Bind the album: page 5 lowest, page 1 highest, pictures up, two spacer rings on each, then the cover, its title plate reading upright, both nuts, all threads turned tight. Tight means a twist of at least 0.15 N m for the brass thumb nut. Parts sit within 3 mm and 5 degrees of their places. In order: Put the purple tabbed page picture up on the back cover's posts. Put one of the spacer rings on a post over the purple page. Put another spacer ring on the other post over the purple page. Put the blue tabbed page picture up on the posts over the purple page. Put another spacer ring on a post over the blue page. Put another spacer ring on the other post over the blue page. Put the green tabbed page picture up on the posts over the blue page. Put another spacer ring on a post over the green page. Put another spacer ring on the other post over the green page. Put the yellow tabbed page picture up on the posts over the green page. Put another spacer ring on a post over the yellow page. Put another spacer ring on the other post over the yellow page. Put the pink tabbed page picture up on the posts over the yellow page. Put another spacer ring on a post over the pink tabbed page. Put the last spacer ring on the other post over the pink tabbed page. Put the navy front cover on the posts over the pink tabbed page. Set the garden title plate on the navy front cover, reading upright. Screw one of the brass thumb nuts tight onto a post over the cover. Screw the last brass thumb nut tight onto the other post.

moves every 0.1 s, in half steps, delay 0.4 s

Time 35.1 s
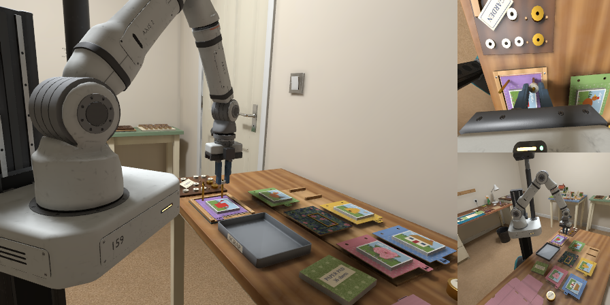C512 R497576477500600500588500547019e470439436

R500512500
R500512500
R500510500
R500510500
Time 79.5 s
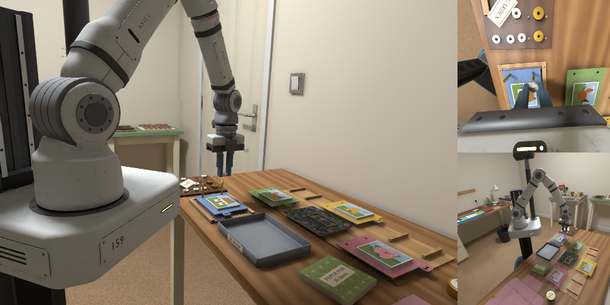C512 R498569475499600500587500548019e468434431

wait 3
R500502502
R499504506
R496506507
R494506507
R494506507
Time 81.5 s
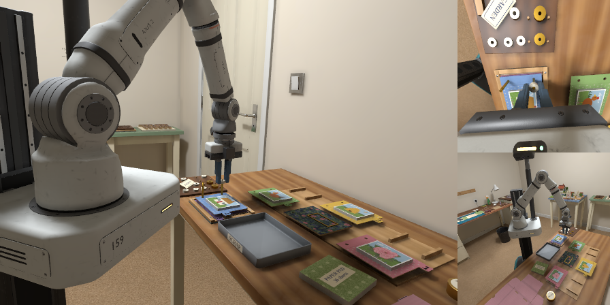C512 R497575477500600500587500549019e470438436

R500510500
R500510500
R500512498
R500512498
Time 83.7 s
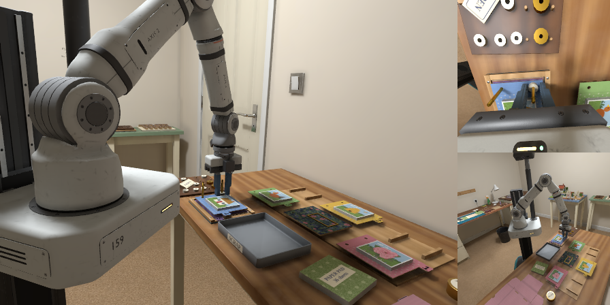C512 R497585477500600500587500549026e474445441

R490462508
R477460519
R464468528500494500500
R459480533500482500500
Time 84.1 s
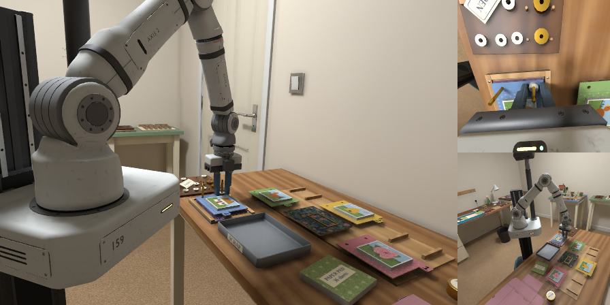C512 R497584477500600500587500549026e473444441

R456488536500470500500
R453494538500464500500
R454498536500462500500
R454500534500462500500
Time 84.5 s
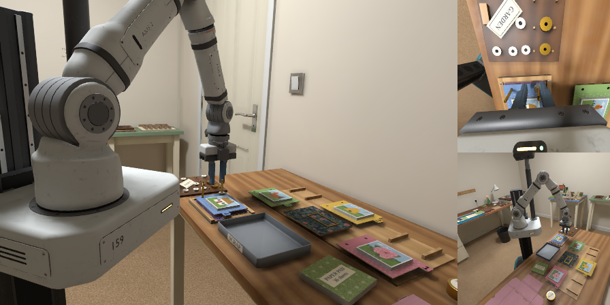C512 R491577481500600500586500552026e468440439

R456500536500462500500
R456502536500462500500
R454502536500462500500
R454502536500462500500
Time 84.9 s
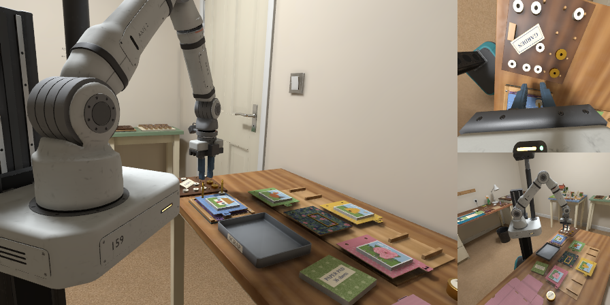C512 R482576489500600500569500573026e462440442

R454502536500462500500
R456504536502464500500
R456504534500462502500
R456504534500462502500
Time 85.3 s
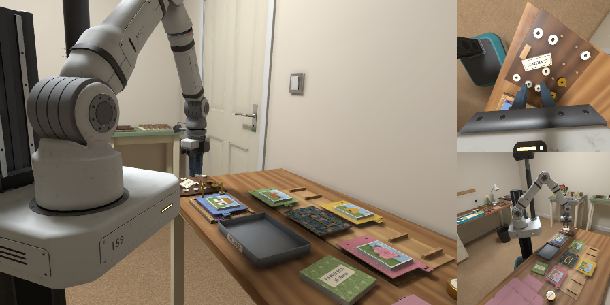C512 R472576497500600500545500589026e456441446

R454508536500470500500
R451514539502484500500
R459520533500494500500
R474524520
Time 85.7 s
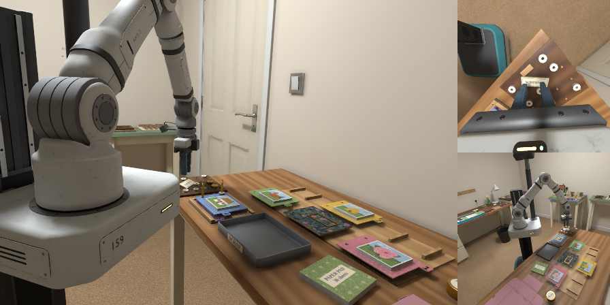C512 R462577505500600499518501598026e450444451

R488520507
hold
R500502500
hold
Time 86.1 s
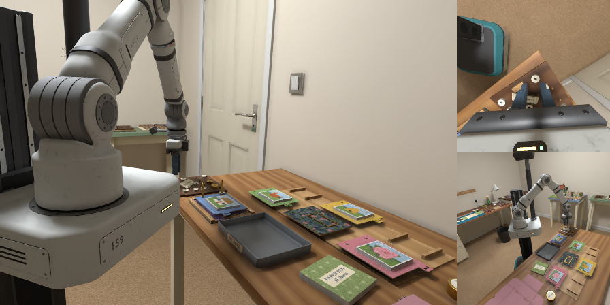C512 R453580513500600499507501600026e445448456

hold
hold
R500506500
R501514502
R501520502
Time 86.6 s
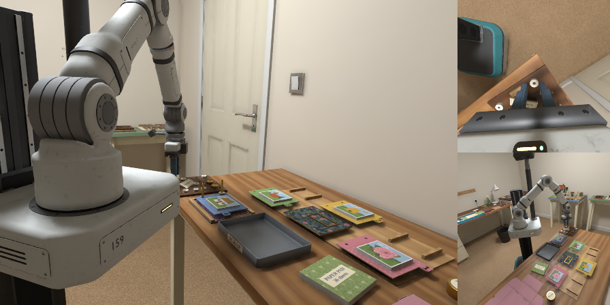C512 R453582513500600500507500600026e444450458

R502520500
R500520500
R500518500
R500510500
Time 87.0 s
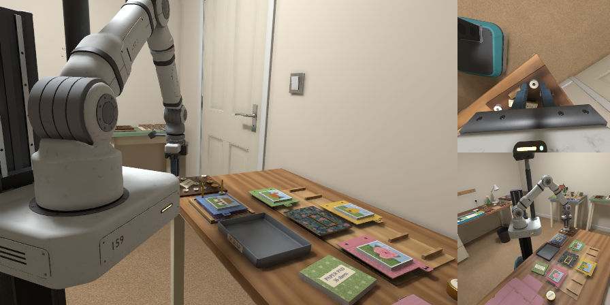C512 R453584514500600500507500600026e444451458

hold
hold
R500500498500500500485
hold
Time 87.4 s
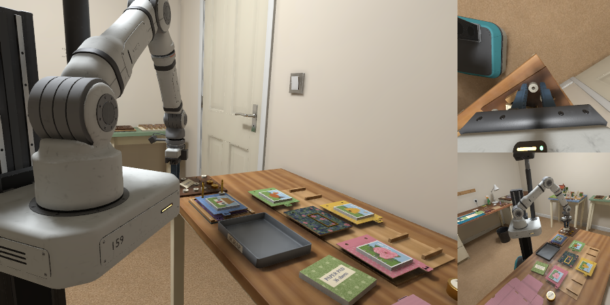C512 R453588514500600500507500600026e445454460

hold
hold
hold
hold
R500498502
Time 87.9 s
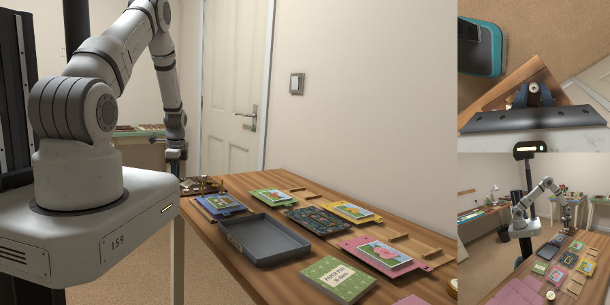C512 R453588513500600500507500600021e445454461

R500484502502500500504
R500466498
R507452489500500500500
R513448481
R520454470498508500500
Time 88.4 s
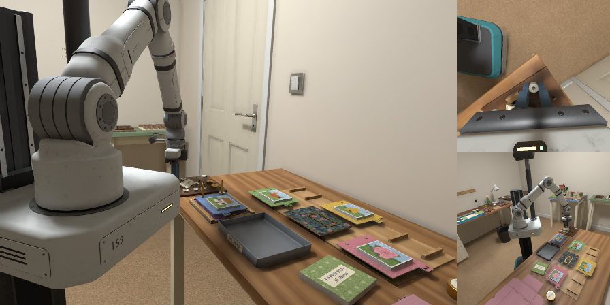C512 R453588514500600500507500600018e445454461

R527464459500516500500
R530476456500524500500
R530482456500532500500
R530486456498534500500
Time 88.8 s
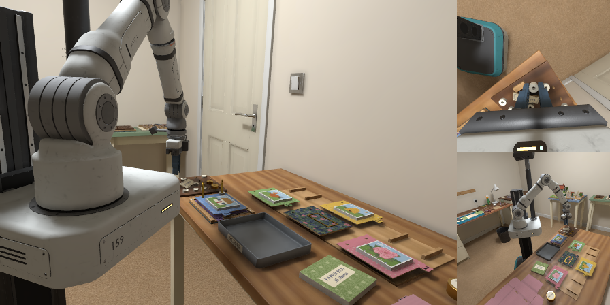C512 R455578511500600500508500600018e445448455

R530488456498534500500
R532488456500536500500
R530490454500536500500
R530490454500534500500
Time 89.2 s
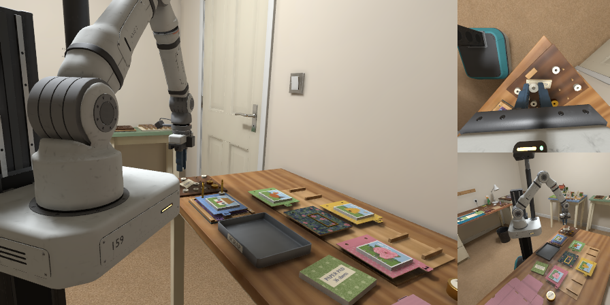C512 R461573501500600500528500596018e448441448

R530492454500534500500
R530492456500536500500
R530492456500536500500
R532492456498534500500
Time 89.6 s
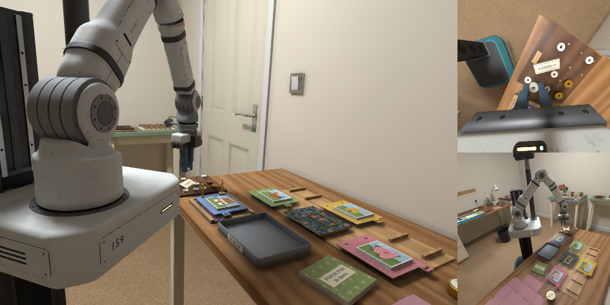C512 R467571491500600500552500586018e451436442

R532492454498534500500
R530492454500534500500
R530494454500532500500
R530498454500520500500
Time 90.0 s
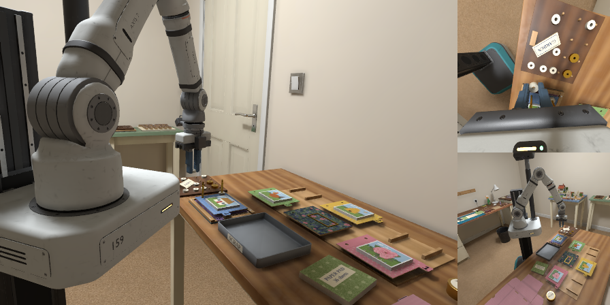C512 R473569482500600500573500569018e455433436

R529500458500508500500
R520506470
R510512486
R503510497
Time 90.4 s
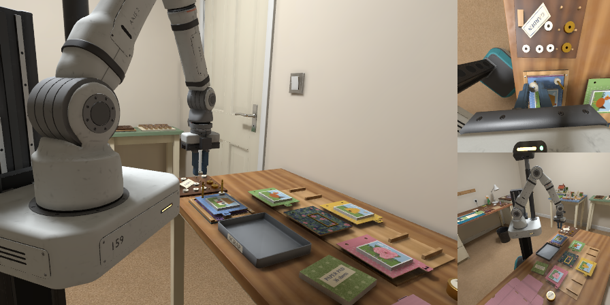C512 R481568470500600500587500549018e459429429

hold
hold
R500500500
hold
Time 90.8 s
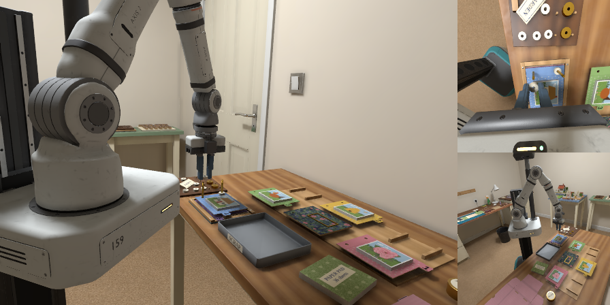C512 R483569466500600500588500548018e461429428

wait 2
R500500502
R497504505
R496506507
R496506509
R496506509
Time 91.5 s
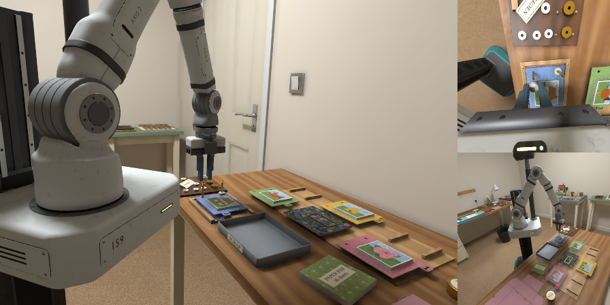C512 R483570466500600500588500548018e461429428

R496506507
R497508505
R498510501
R500510500
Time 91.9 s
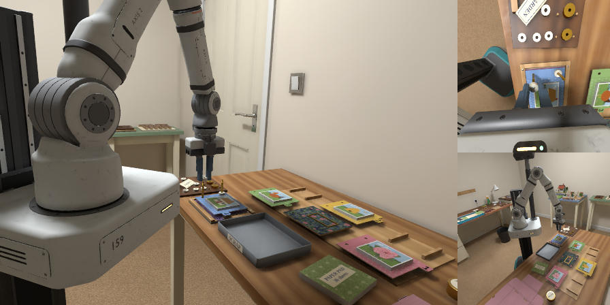C512 R483571468500600500588500548018e461430430

R500510500
R500512500
R500512500
R500512500
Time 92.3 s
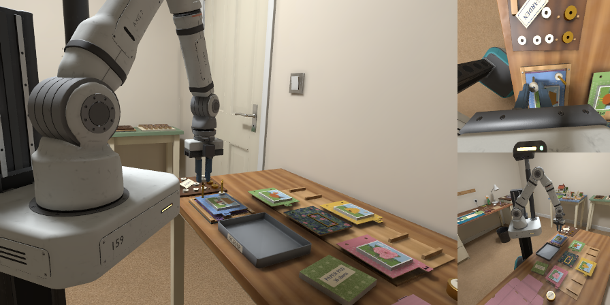C512 R482572469500600500588500548018e461432431

R500510500
R500500500
hold
hold
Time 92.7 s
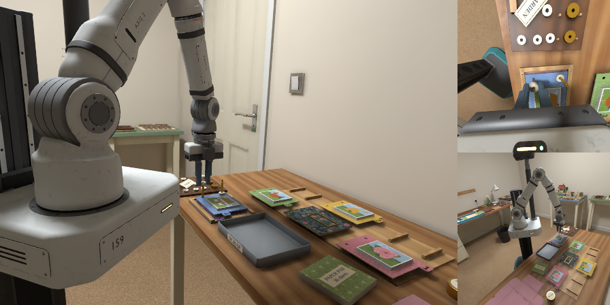C512 R482575469500600500588500548018e462433433

hold
hold
hold
hold
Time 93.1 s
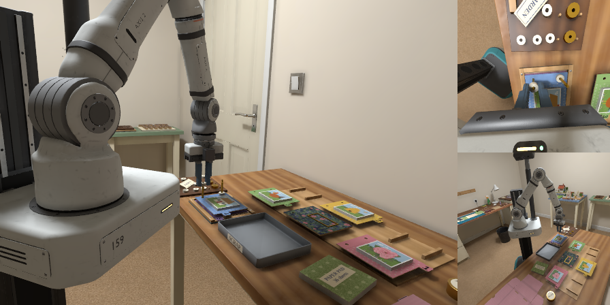C512 R482575469500600500588500548018e462433433

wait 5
R498502500
hold
R500502498
R500504498
R500506498
R500508500
R500500500
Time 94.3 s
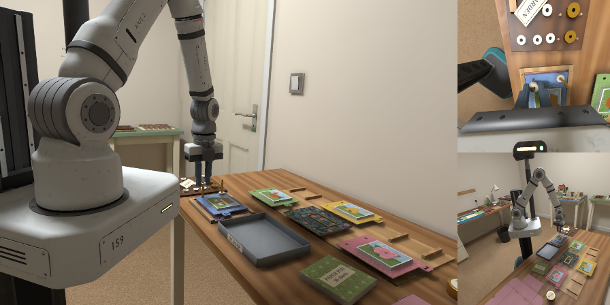C512 R482575469500600500588500548018e462433434

hold
hold
hold
hold
hold
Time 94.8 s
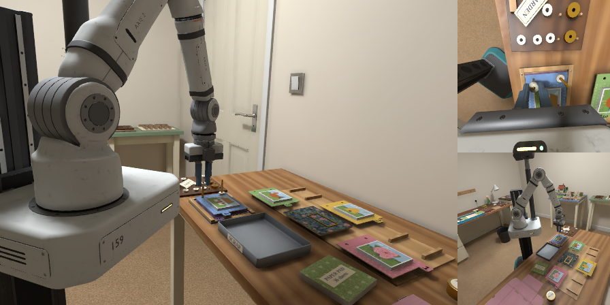C512 R482575469500600500588500548018e462433433

hold
R502500499
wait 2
R500500502
hold
R498502500
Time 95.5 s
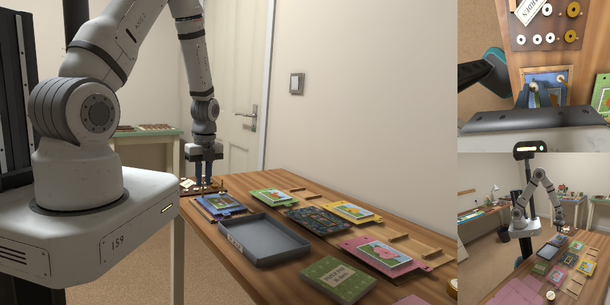C512 R482575469500600500588500548018e463433433

hold
R500500498
R500502498
R500504500
R500506500
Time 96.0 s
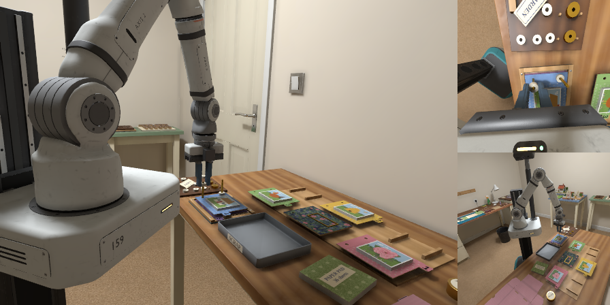C512 R482576469500600500588500548018e463433434

R500508500
R500510500
R500510500
R500510500
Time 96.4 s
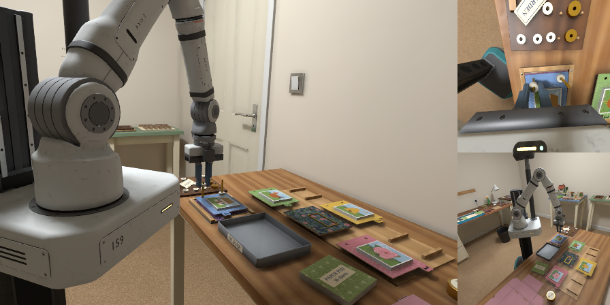C512 R482576469500600500588500548018e463434434

R500510500
R500510500
R500510500
R500512500
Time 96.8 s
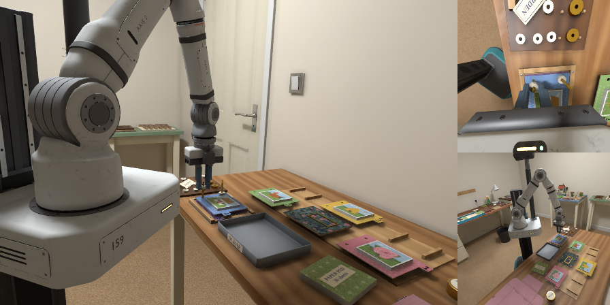C512 R482578469500600500588500548018e464435435

R500512500
R500510500
R500510500
R500510500
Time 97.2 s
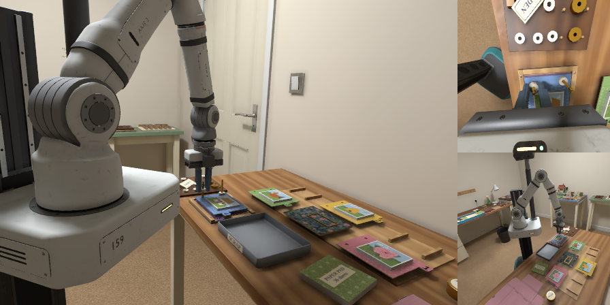C512 R482580469500600500588500548018e464436437

R500510500
R500512500
R500510500
hold
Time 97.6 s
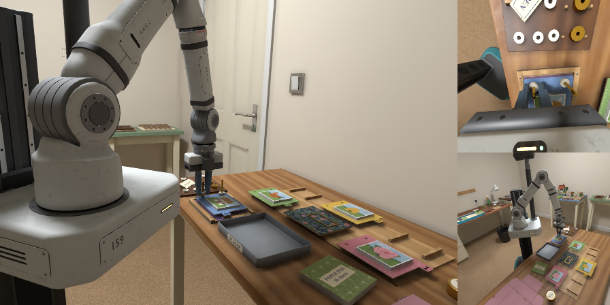C512 R482583469500600500588500548018e465438439

hold
R500500500500500500540
R500500500500500500540
R500500500500500500540
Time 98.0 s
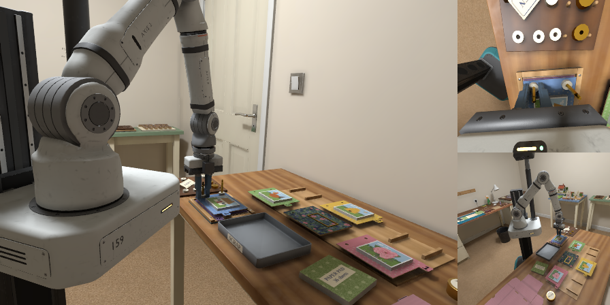C512 R482585469500600500588500548018e466440440

R500500498500500500540
R500500500500500500540
R500500500500500500540
R500500500500500500539
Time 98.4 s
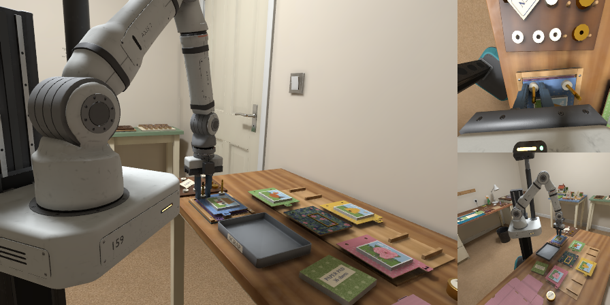C512 R482585469500600500588500548031e466440440

hold
hold
hold
hold
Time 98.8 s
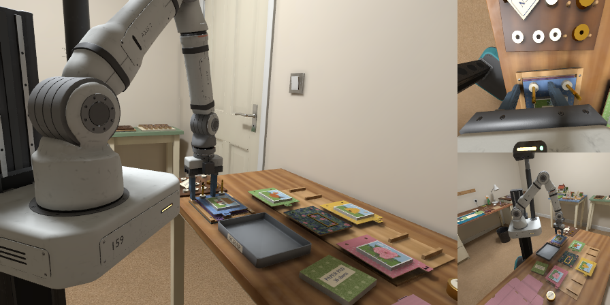C512 R482585469500600500588500548063e466440440

R500488500
R500472500
R500450500
R500432500
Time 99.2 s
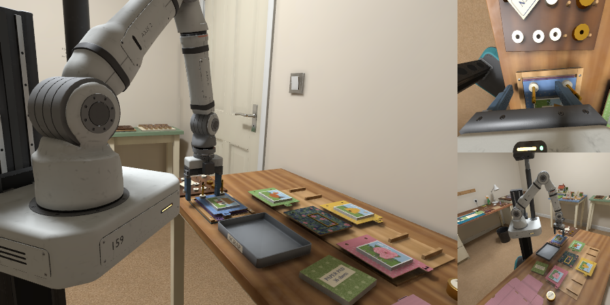C512 R482586469500600500588500548088e466440440

R500430500
R500440498
R514456503
R532472510
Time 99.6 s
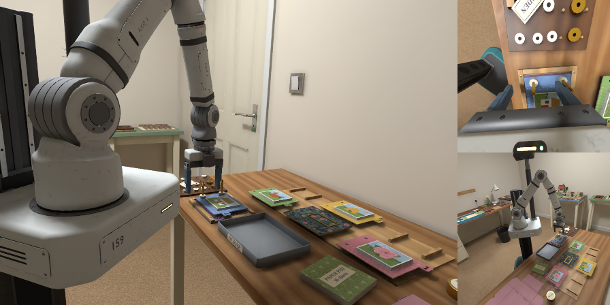C512 R482578469500600500588500548088e464436436

R558488517
R579500522
R591510525
R597516526
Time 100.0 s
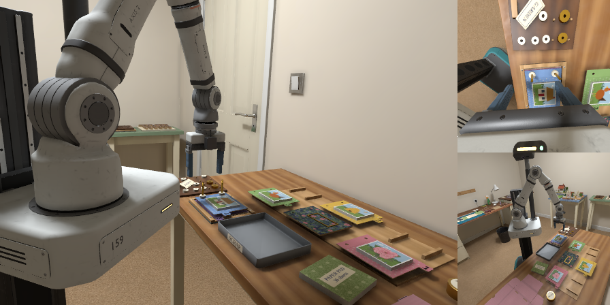C512 R484566469500600500588500548088e460429427

R598520527
R598522527500502498500
R598522529
R596522528
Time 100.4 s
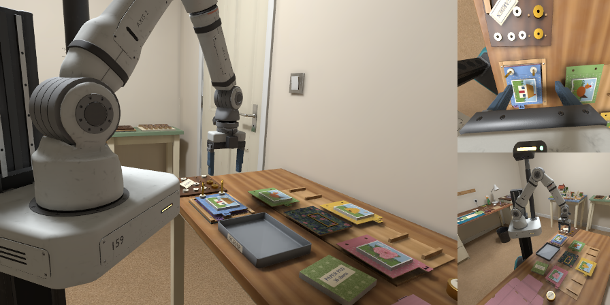C512 R501566474499600500588500548088e468432429

R585522523
R569522519
R548522514
R525522506
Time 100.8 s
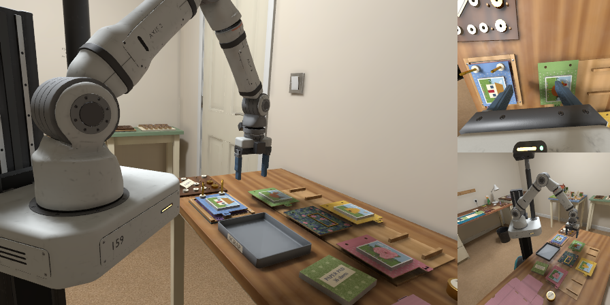C512 R523571480500600500588500547088e480442433

R510514502
hold
R500500500
hold
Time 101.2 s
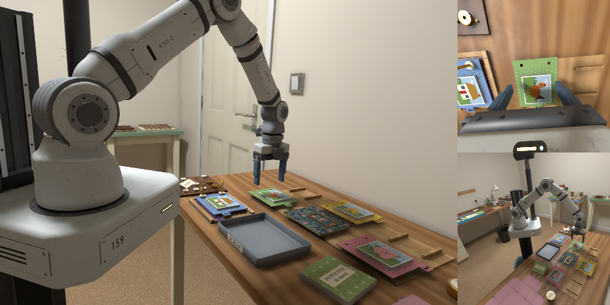C512 R536576483500600500588500547088e489452436

hold
R500502500
R500510500
R502520500
R502526500
R502526500
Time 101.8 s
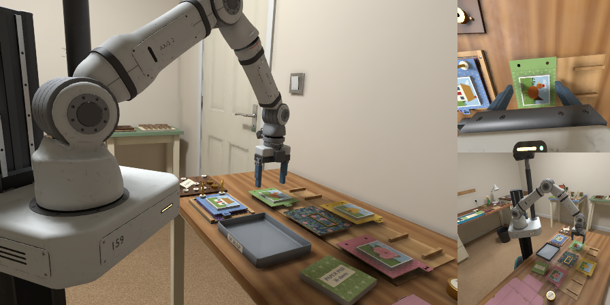C512 R537577483500600500588500547088e490453437

R500524500
R500518500
R500510500
hold
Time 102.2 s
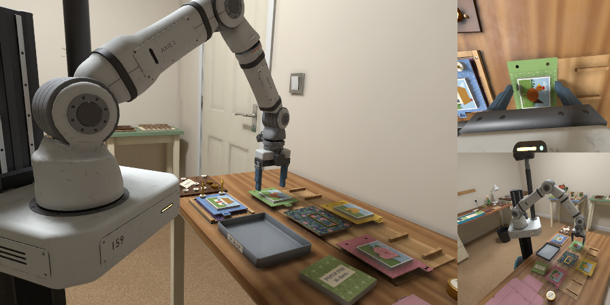C512 R537581483500600500588500547088e491456438

hold
R498500500500500500477
hold
hold
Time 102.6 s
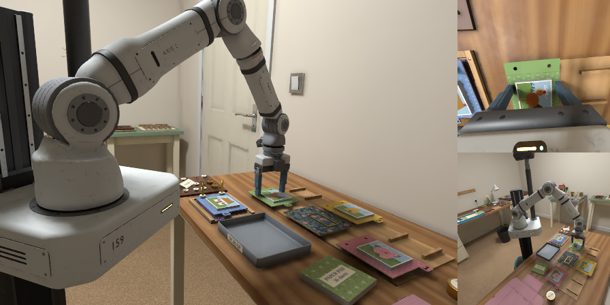C512 R537585483500600500588500547088e493458439

hold
hold
hold
R500496500
